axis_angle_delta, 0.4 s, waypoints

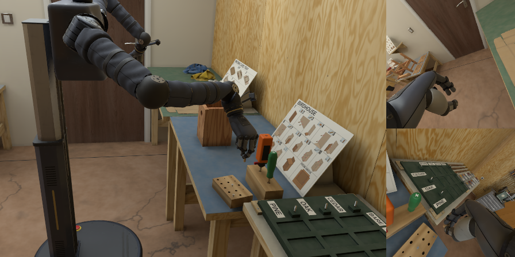R 592 -409 207, 0 0 -100, 37 -93 0, 0, tips 15 37 124, 24 51 126, 7 51 126, -10 41 63, -21 40 57. L 274 601 257, 0 1 -100, 45 -89 0, 17, tips 15 -31 125, 24 -63 125, 6 -63 125, -10 -41 66, -21 -39 60. Base. Camera 184 -1368 723, 20 90 -39, 98 -20 6

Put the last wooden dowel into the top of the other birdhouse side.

right position: 0.0 0.0 1.2; rotation: 0.07 1.00 -0.03 0.3; thumb: 0.0 0.3 -0.1; index: -0.1 -0.2 -0.1; middle: 0.0 -0.2 -0.1; ring: 0.0 0.0 0.0; little: 0.0 0.0 0.0
left gripper: 1.7; thumb: 0.1 0.0 0.0; index: -0.1 0.0 0.0; middle: 0.0 0.1 0.1; ring: 0.0 0.0 -0.1; little: 0.0 0.0 0.0
base: 0.0 0.0 0.0
